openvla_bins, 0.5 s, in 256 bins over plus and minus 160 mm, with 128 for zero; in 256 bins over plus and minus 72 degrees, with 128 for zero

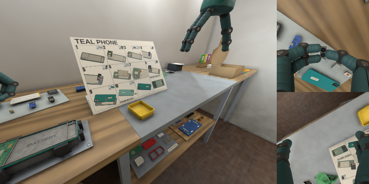R 227 -151 309, 0 90 43, -99 6 -12, 126, tips 0 -75 146, 12 74 147, -12 74 147. L -434 32 279, -1 90 44, -13 43 -89, 7, tips 0 13 129, 12 -11 130, -12 -11 130. Base. Camera 227, 0 -90 -43

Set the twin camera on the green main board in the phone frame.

128 128 128 128 128 128 255 128 128 128 128 128 128 128 128 128 196 152 71 128 94 112 0 128 128 128 128 128 128 128 128 128 128 128 128
